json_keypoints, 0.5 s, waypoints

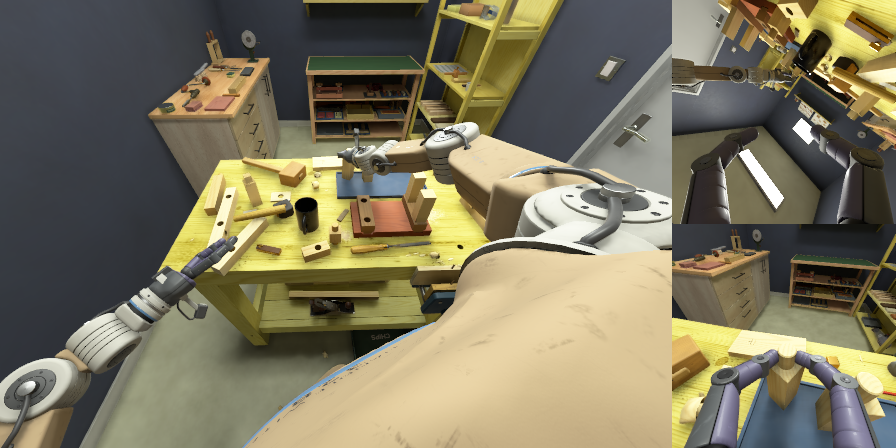R 651 -600 1031, 81 -41 -41, -45 -89 0, 14, tips 0 -13 145, 0 18 146. L 463 -58 1100, 31 -95 0, 75 24 -61, 60, tips 0 39 146, 0 -38 146. Base. Head -40 48. Camera 77 -53 1496, 51 -43 -75, -64 -77 0
{"right": {"points": [553.8, -549.8, 1079.9, 659.3, -584.1, 1031.0, 643.7, -614.9, 1031.0], "thumb": [0.0, -12.7, 145.4], "index": [0.0, 18.3, 146.0]}, "left": {"points": [425.5, 56.5, 1100.4, 492.7, -47.8, 1075.8, 432.3, -67.4, 1125.0], "thumb": [0.0, 38.9, 145.7], "index": [0.0, -38.1, 146.3]}, "base": [0.0, 0.0, 0.000], "head": [-0.697, 0.836]}

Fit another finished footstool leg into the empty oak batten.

{"right": {"points": [547.0, -546.8, 1168.2, 649.3, -587.6, 1119.4, 640.2, -605.5, 1119.4], "thumb": [0.0, 12.0, 132.0], "index": [0.0, -18.2, 125.4]}, "left": {"points": [426.0, 56.2, 1100.7, 493.4, -48.1, 1076.0, 432.6, -67.8, 1125.5], "thumb": [0.0, 39.7, 145.7], "index": [0.0, -38.3, 146.2]}, "base": [0.0, 0.1, 0.000]}
